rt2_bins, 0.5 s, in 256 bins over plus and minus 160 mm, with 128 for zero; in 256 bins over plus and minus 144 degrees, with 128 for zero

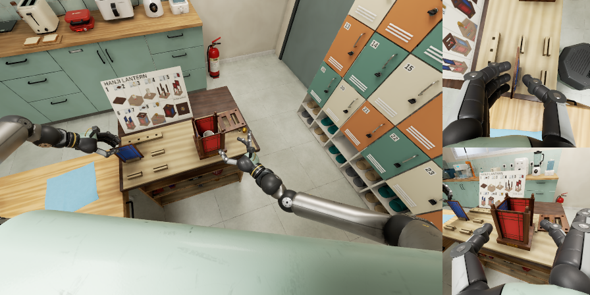R 522 5 217, 73 67 -14, 68 -74 1, 85, tips 0 -52 145, 23 100 131, 0 50 147, -23 100 131. L 493 533 177, 37 -47 -80, -87 -47 -13, 20, tips 0 20 145, 23 -18 146, 0 -17 147, -23 -18 147. Base. Head 6 58. Camera 122 9 850, 52 5 -85, 10 -100 0

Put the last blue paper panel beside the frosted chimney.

0 128 128 127 128 128 128 83 128 128 128 128 128 128 128 128 128 128 128 128 141 111 103 128 128 128 213 128 128 128 128 128 128 128 128 128 128 128 128 128 128 128 128 128
